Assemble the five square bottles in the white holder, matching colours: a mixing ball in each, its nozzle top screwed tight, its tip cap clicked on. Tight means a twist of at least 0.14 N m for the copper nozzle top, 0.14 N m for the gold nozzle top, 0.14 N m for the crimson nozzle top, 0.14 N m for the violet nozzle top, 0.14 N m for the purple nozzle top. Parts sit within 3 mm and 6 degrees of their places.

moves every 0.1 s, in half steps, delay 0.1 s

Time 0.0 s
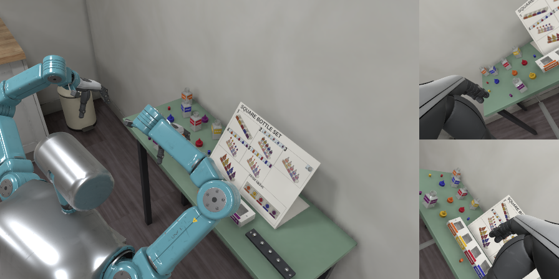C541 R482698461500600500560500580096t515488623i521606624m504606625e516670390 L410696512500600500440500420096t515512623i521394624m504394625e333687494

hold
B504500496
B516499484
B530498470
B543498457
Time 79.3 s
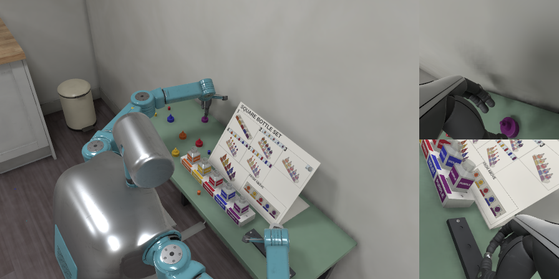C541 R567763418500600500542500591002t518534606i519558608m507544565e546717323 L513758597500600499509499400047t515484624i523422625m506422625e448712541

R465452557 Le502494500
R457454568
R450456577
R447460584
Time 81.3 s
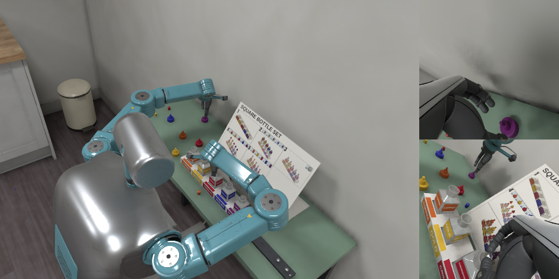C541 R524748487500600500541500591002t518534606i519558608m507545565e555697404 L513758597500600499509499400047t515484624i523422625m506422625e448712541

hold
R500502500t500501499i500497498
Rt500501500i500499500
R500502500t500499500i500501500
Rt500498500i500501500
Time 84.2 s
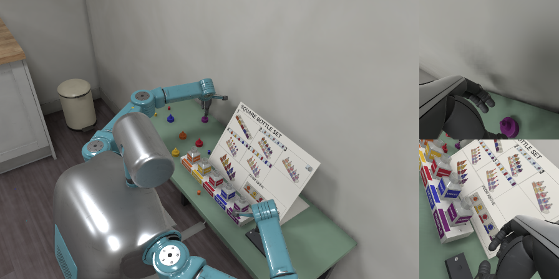C541 R561753429500600500541500591011t518528606i517565608m507543574e553712334 L513758597500600499509499400047t515484624i523422625m506422625e448712541

R550538423
R545534430
R534528446
R522520464
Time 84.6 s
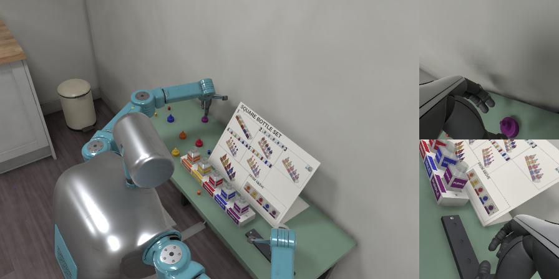C541 R572761412500600500541500591011t518528606i517565608m507543574e543716320 L513758597500600499509499400047t515484624i523422625m506422625e448712541

R513510482
hold
hold
hold
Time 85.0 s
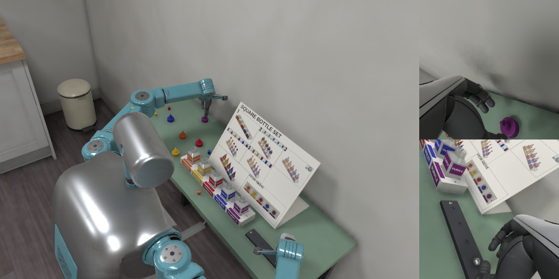C541 R575763407500600500541500591011t518528606i517565608m507543574e540717318 L513758597500600499509499400047t515484624i523422625m506422625e448712541

R500512500
R500526502
R500532502
R500530500
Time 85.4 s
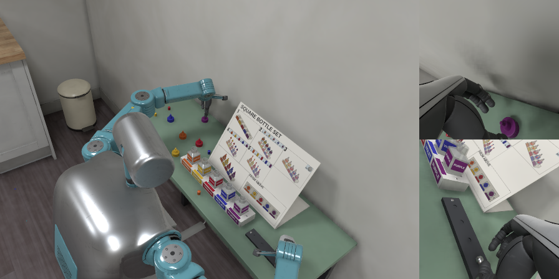C541 R575767407499600500541501591011t518528606i517565608m507543574e540717318 L513758597500600499509499400047t515484624i523422625m506422625e448712541

R498526500
R498520500
R500510500
hold
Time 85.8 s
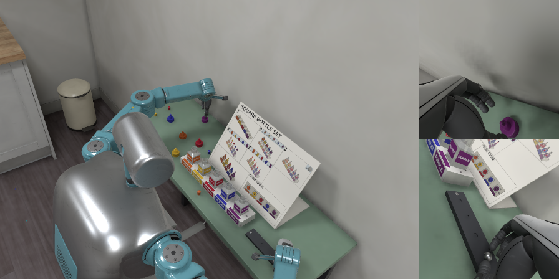C541 R575772407499600500541501591011t518528606i517565608m507543574e540718318 L513758597500600499509499400047t515484624i523422625m506422625e448712541

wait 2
Rt500505500i501495500
R500502500
Ri501495500
Rt500502500i500495500
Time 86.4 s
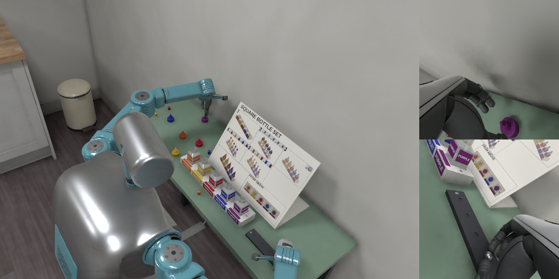C541 R575772407500600500541501591006t518531606i518562608m507543574e540718318 L513758597500600499509499400047t515484624i523422625m506422625e448712541

Ri500495500
Rt500499500i500499500
Rt500500499i500499499
Rt500502498i500498498m500500497
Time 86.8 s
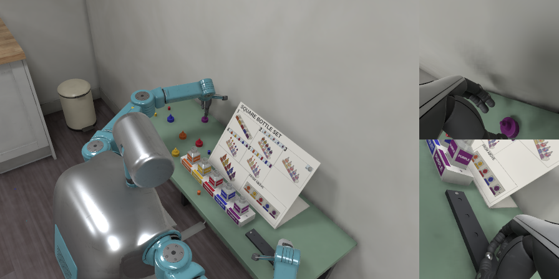C541 R575772407500600500541500591003t518533607i518559608m507543574e540718318 L513758597500600499509499400047t515484624i523422625m506422625e448712541

hold
R500500500t500503499i500496499m500500497
Rm500500497
R500498500i501496499m500500497
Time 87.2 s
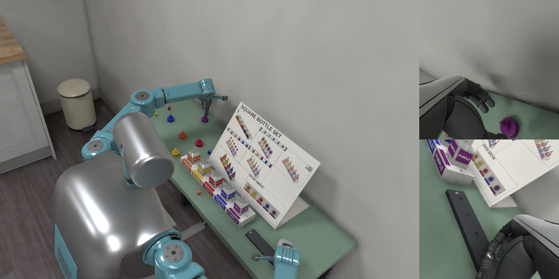C541 R575772407500600500542501591002t518534605i518558607m507543571e540718318 L513758597500600499509499400047t515484624i523422625m506422625e448712541

R500492500m500500497
R500482500m500500497
R499470504
R495462509
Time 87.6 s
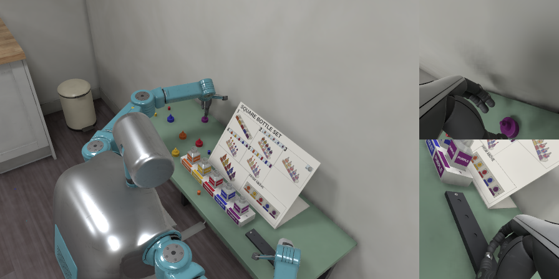C541 R575770407499600500542501591002t518534606i519558608m507544567e540718318 L513758597500600499509499400047t515484624i523422625m506422625e448712541

R487458518m500501498
R481454532
R473452547
R465454558e535480539 Le498500500
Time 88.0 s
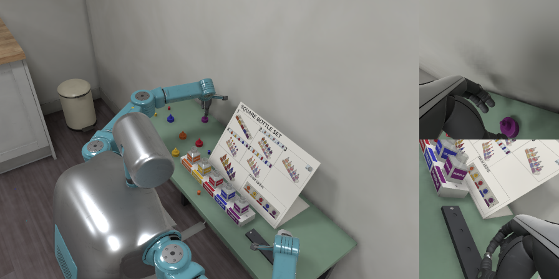C541 R572761411500600500542500591002t518534606i519558608m507544564e542717320 L513758597500600499509499400047t515484624i523422625m506422625e448712541

R457456570
R450458579
R445464586
R446466590
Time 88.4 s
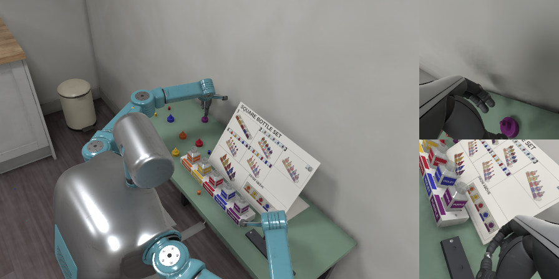C541 R563752425500600499542501591002t518534606i519558608m507545564e552712331 L513758597500600499509499400047t515484624i523422625m506422625e448712541

R444470590502500500500e540462595
R444474590
R444478592
R442484593
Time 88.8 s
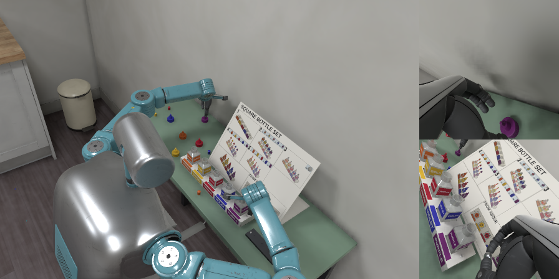C541 R550745447500600500542500591002t518534606i519558608m507545564e562703358 L513758597500600499509500400047t515484624i523422625m506422625e448712541

R444490590e506470610
R447496584
R457508570
R468520552
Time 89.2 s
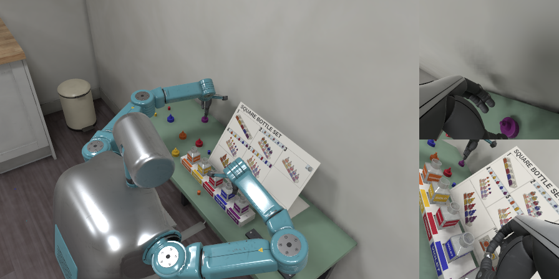C541 R540743464500600500542500591002t518534606i519558608m507545564e562698376 L513758597500600499509499400047t515484624i523422625m506422625e448712541

R481526530
R492524511
R498516502
hold
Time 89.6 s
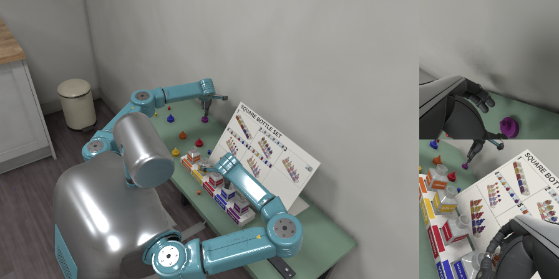C541 R535748472500600500542500591002t518534606i519558608m507545564e562700385 L513758597500600499509499400047t515484624i523422625m506422625e448712541

hold
hold
R500502500t500501500i500498499
Rt499500500i500499500
R500502500t500499500i500501500
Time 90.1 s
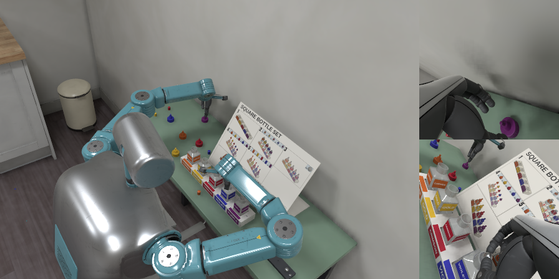C541 R535749472500600500542500591002t518534606i519558608m507545564e562701385 L513758597500600499509499400047t515484624i523422625m506422625e448712541

Rt500498500i500502500
Rt500497499i500502499
Rt500497500i500503500
Rt500496500i499506500m500499504
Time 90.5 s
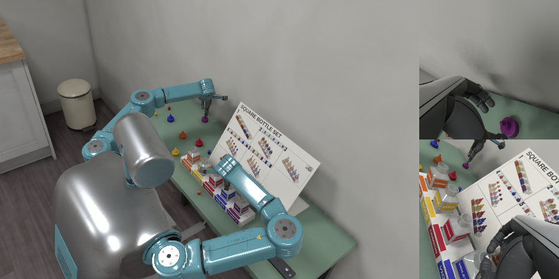C541 R535749472500600500542500591006t517531606i519560608m507545564e562701385 L513758597500600499509499400047t515484624i523422625m506422625e448712541

Rt500498501m500500506
Rt500499500m500500506
R500498500m499500506
R502486498
